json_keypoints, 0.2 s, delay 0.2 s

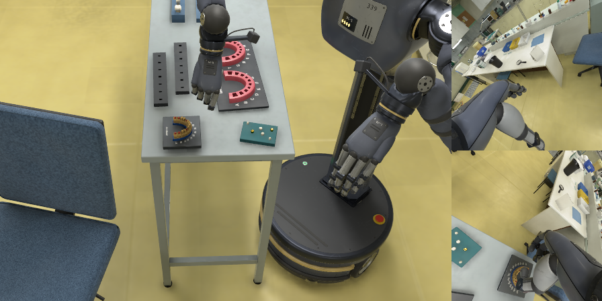R 494 -173 178, -12 -22 -97, 72 66 -24, 20, tips 17 24 106, 16 74 107, 6 44 74, -10 40 66, -21 39 60. L 533 297 334, 0 0 -100, -100 0 0, 96, tips 15 12 123, 21 -106 124, 4 -106 125, -13 -107 122, -28 -104 102. Base. Camera 1223 610 1178, -47 -46 -75, -73 69 3
{"right": {"points": [508.5, -146.1, 293.7, 479.8, -186.0, 182.4, 508.8, -159.5, 172.7], "thumb": [16.7, 23.5, 106.3], "index": [16.4, 74.3, 107.3], "middle": [6.2, 43.7, 74.2], "ring": [-9.7, 40.3, 65.6], "little": [-20.9, 39.2, 59.7]}, "left": {"points": [533.6, 297.4, 454.0, 475.4, 297.4, 334.1, 591.4, 297.5, 334.0], "thumb": [15.0, 12.0, 123.1], "index": [21.1, -105.7, 124.2], "middle": [4.0, -106.2, 125.3], "ring": [-12.6, -106.9, 121.5], "little": [-28.2, -104.4, 102.2]}, "base": [0.0, 0.0, 0.000]}

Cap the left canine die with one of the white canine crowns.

{"right": {"points": [437.2, -76.6, 279.9, 398.6, -103.6, 168.5, 424.9, -90.4, 160.4], "thumb": [17.3, 27.7, 105.3], "index": [17.8, 63.7, 106.2], "middle": [6.1, 43.7, 74.0], "ring": [-9.8, 40.2, 65.5], "little": [-21.4, 39.2, 58.9]}, "left": {"points": [533.7, 297.9, 454.0, 475.6, 297.7, 334.0, 591.6, 297.8, 333.9]}, "base": [0.1, -0.1, 0.000]}
